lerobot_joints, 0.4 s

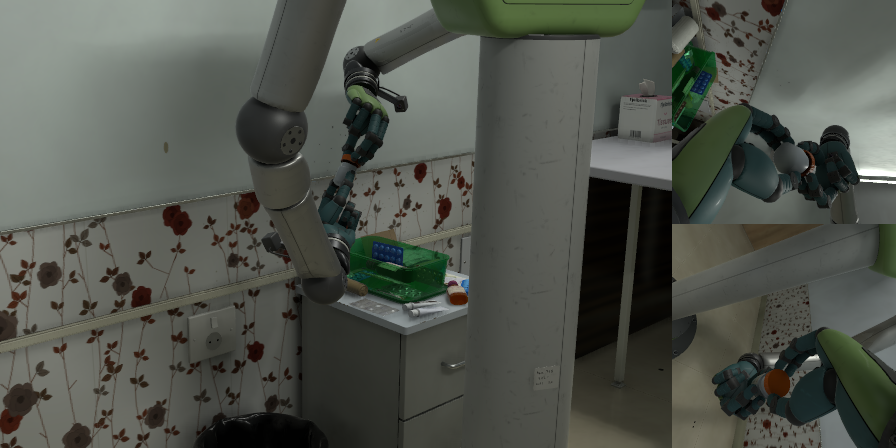R joints 67 -9 -108 33 -41 95 14, 429 108 334, -29 52 -81, -95 -22 20, 29, tips 15 24 124, 23 68 125, 6 68 125, -10 43 56, -22 42 51. L joints 8 20 -62 48 40 79 142, 416 127 294, 31 -48 82, -93 3 36, 26, tips 15 -23 124, 24 -66 125, 6 -63 125, -10 -43 56, -22 -42 51. Camera -1028 581 607, 93 -28 -25, -29 -96 1
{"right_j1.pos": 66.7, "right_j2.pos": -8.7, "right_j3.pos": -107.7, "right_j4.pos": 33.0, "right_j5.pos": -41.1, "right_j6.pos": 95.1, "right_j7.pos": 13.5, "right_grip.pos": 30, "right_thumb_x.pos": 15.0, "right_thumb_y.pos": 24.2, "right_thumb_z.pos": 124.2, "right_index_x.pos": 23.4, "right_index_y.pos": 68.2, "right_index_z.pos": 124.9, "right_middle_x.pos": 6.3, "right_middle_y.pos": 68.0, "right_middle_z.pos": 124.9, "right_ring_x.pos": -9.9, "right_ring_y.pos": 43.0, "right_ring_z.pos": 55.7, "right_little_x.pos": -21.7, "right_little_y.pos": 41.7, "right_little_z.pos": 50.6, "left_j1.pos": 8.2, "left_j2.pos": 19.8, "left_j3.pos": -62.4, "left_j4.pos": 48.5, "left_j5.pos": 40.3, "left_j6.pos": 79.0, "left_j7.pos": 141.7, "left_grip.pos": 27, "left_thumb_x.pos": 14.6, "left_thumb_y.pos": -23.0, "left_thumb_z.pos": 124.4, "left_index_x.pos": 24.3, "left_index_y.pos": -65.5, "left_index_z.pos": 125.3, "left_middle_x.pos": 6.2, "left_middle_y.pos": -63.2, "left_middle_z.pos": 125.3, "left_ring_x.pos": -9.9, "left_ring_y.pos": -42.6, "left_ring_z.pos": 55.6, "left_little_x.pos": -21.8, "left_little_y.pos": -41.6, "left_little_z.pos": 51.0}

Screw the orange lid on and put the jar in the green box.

{"right_j1.pos": 65.1, "right_j2.pos": -8.3, "right_j3.pos": -103.0, "right_j4.pos": 33.0, "right_j5.pos": -45.6, "right_j6.pos": 95.8, "right_j7.pos": 15.0, "right_grip.pos": 15, "right_thumb_x.pos": 15.9, "right_thumb_y.pos": 38.0, "right_thumb_z.pos": 121.4, "right_index_x.pos": 22.5, "right_index_y.pos": 62.1, "right_index_z.pos": 123.3, "right_middle_x.pos": 6.2, "right_middle_y.pos": 62.5, "right_middle_z.pos": 123.2, "right_ring_x.pos": -10.0, "right_ring_y.pos": 42.4, "right_ring_z.pos": 55.9, "right_little_x.pos": -20.9, "right_little_y.pos": 40.9, "right_little_z.pos": 51.2, "left_j1.pos": 8.2, "left_j2.pos": 19.8, "left_j3.pos": -62.4, "left_j4.pos": 48.5, "left_j5.pos": 40.3, "left_j6.pos": 79.0, "left_j7.pos": 141.7, "left_grip.pos": 12, "left_thumb_x.pos": 18.4, "left_thumb_y.pos": -50.0, "left_thumb_z.pos": 116.4, "left_index_x.pos": 21.0, "left_index_y.pos": -48.1, "left_index_z.pos": 118.8, "left_middle_x.pos": 6.4, "left_middle_y.pos": -54.2, "left_middle_z.pos": 121.9, "left_ring_x.pos": -10.0, "left_ring_y.pos": -42.1, "left_ring_z.pos": 55.7, "left_little_x.pos": -21.4, "left_little_y.pos": -41.6, "left_little_z.pos": 51.0}
